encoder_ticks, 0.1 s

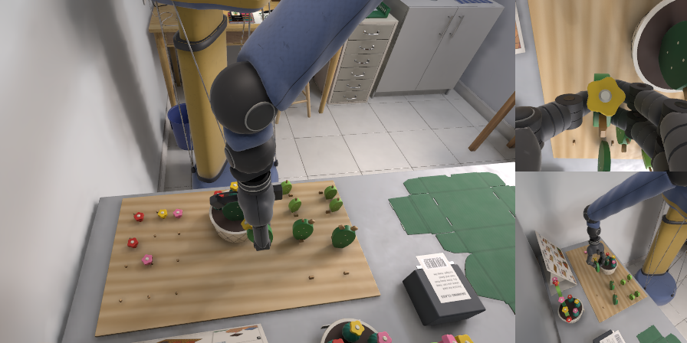R joints 102 32 121 106 58 -2 21, 349 -804 171, 10 6 -99, -39 92 2, 10, tips 0 -17 176, 15 15 178, -15 16 177. Torso joints 896. Base. Camera 411 -1127 740, -15 65 -75, 96 28 4
3209,2415,3424,3256,2705,2031,2290,10,0,-17,176,15,15,178,-15,16,177,896,0,0,2048

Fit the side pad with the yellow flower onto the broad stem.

3245,2491,3385,3284,2778,2040,2181,0,0,3,167,15,0,171,-15,2,171,895,0,0,2048
